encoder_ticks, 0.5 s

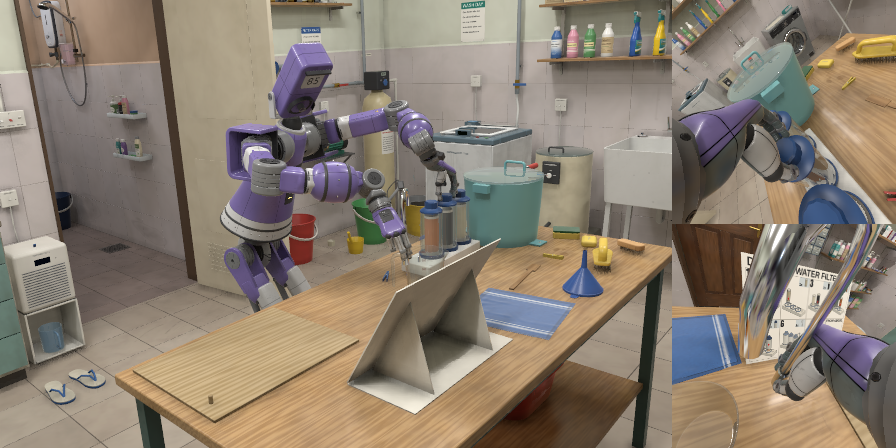R joints 109 54 -95 97 47 -74 110, 607 -294 178, 21 18 -96, 60 -80 -1, 12, tips 15 30 124, 24 57 125, 6 57 125, -10 43 56. L joints 127 25 -110 87 75 -100 128, 569 170 232, 0 0 -100, -35 -94 0, 46, tips 15 -17 124, 23 -78 126, 6 -78 126, -10 -40 66. Torso joints 458. Base. Camera 1233 -1778 742, -47 84 -28, 88 48 -5
3284,2660,962,3146,2583,1202,3302,12,15,30,124,24,57,125,6,57,125,-10,43,56,3493,2337,792,3039,2899,914,3506,46,15,-17,124,23,-78,126,6,-78,126,-10,-40,66,458,0,0,2048

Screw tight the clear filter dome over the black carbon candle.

3285,2660,962,3147,2583,1203,3302,0,17,47,118,22,47,121,6,51,122,-10,43,56,3492,2335,792,3038,2899,912,3505,24,15,-29,123,23,-68,124,6,-69,124,-10,-40,64,458,0,0,2048
